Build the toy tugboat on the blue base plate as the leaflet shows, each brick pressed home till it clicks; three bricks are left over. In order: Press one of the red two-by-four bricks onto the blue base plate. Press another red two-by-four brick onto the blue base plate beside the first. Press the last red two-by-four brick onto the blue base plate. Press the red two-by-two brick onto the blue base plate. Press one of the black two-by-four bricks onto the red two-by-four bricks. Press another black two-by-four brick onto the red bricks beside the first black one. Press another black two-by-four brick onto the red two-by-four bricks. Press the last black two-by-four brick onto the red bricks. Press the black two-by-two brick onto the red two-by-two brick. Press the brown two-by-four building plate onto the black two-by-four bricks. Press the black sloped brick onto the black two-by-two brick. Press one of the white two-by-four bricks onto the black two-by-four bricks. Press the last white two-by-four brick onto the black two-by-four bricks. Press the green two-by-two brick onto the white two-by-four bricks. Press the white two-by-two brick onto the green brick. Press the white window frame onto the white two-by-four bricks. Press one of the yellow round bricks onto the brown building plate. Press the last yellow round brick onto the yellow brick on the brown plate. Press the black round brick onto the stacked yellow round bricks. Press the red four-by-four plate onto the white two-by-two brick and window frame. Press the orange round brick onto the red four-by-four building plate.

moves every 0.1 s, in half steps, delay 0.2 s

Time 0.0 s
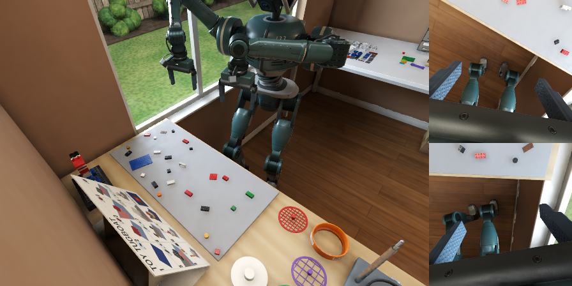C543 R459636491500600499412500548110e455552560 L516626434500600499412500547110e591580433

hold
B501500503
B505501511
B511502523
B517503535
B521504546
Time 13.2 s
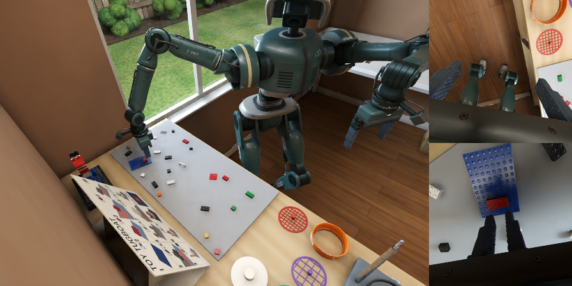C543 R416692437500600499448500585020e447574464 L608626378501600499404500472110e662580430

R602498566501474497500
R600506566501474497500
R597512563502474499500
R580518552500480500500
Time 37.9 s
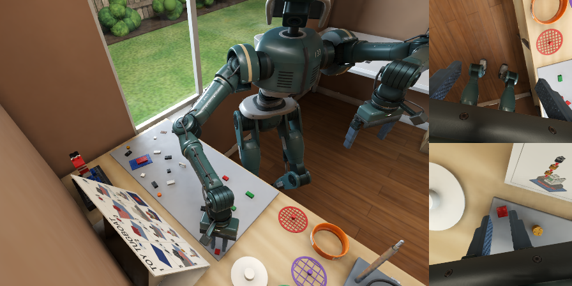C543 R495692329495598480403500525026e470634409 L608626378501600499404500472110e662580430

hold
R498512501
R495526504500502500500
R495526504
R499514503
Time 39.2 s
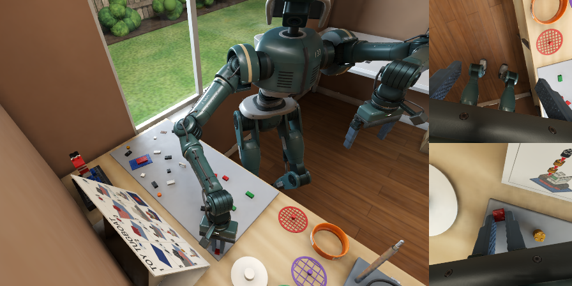C543 R494697329495598480403500526015e471635410 L608626378501600499404500472110e662580430

R503492501
R517492507
R532496513
R525504511
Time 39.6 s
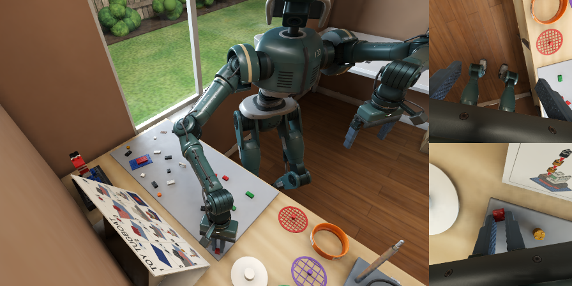C543 R495696329495598480403500526015e470635410 L608626378501600499404500472110e662580430

R510506505
R501506502
R500506500500500500511
hold
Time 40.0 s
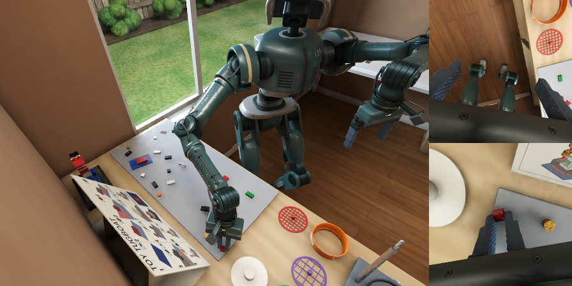C543 R499697331495598480403500526015e471636410 L608626378501600499404500472110e662580430

hold
hold
R500498500
R500482500
R500468500
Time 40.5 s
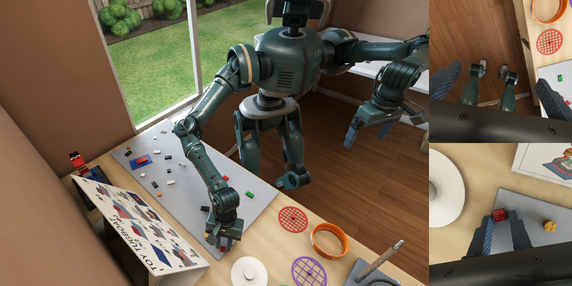C543 R499697331495598480403500526026e471636410 L608626378501600499404500472110e662580430

R500474500
hold
hold
hold
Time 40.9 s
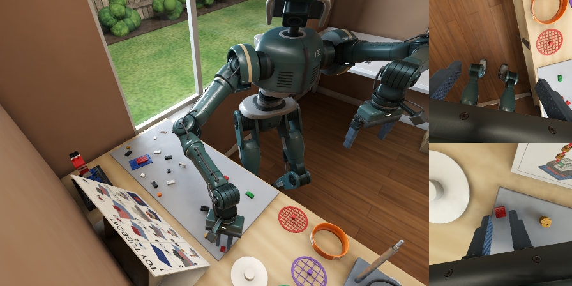C543 R499693331495598480403500526026e470635410 L608626378501600499404500472110e662580430

R498496492512500498500
R496492487523500494500
R498500486527500493500
R499510490525500494500
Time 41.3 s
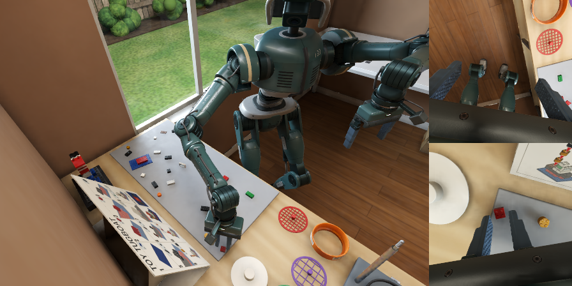C543 R498692330496599485403500526026e471634409 L608626378501600499404500472110e662580430

R499510496515500495500
hold
hold
hold
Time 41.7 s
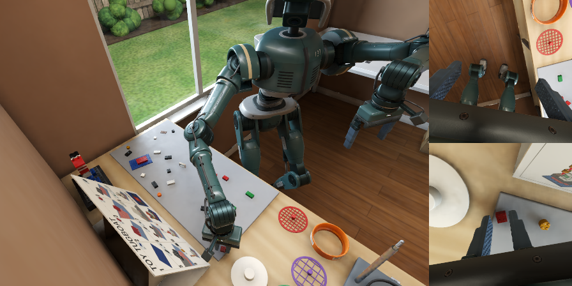C543 R498693328500600500403500526026e481634401 L608627378501600499404500472110e662580430

hold
R500512500
R500522500
R502520499
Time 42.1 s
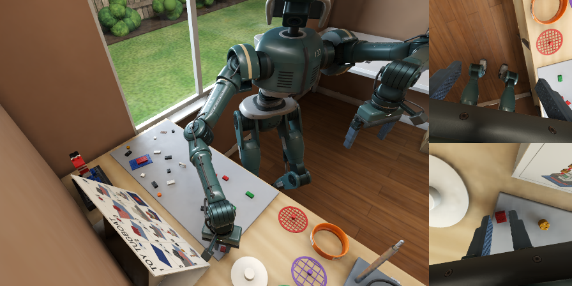C543 R498694328500600500403500526026e481634401 L608626378501600499404500472110e662580430

R500512500500500500474
R500506500
hold
hold
